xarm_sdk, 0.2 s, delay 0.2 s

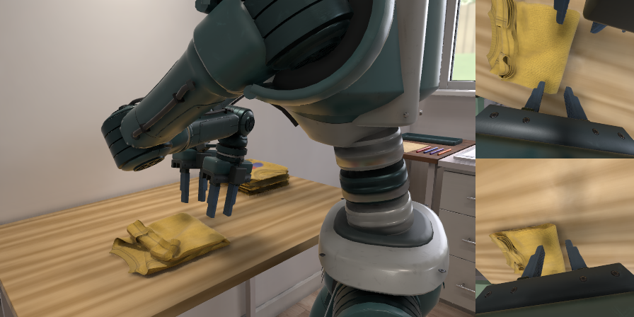R 400 -193 875, 0 21 -98, -44 -88 -19, 41. L 300 -133 873, 17 14 -97, -44 -88 -21, 39. Base. Camera -41 590 1186, 37 -90 -23, -93 -37 -2
right.set_servo_cartesian([399.6, -193.2, 875.0, -169.0, 5.4, -25.5])
right.set_gripper_position(319)
left.set_servo_cartesian([300.2, -133.2, 873.2, -168.1, -5.2, -27.5])
left.set_gripper_position(299)
base.move(0.0, 0.0, 0.0)

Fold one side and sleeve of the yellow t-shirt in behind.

right.set_servo_cartesian([399.4, -192.9, 863.7, -169.1, 5.5, -25.5])
right.set_gripper_position(295)
left.set_servo_cartesian([299.0, -133.1, 861.9, -168.2, -5.2, -27.5])
